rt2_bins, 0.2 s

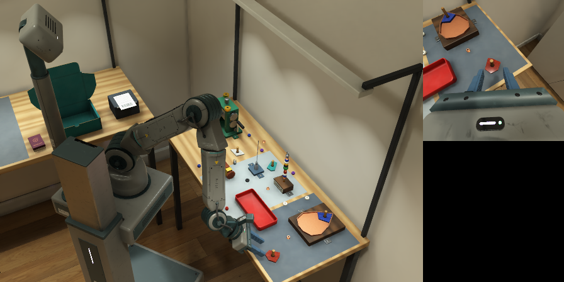R 52 -542 62, 31 -65 -69, -90 -44 1, 44. Base. Camera -909 -839 1417, 67 34 -66, 45 -89 0

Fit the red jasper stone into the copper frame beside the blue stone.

0 134 118 119 128 128 128 154 128 128 128
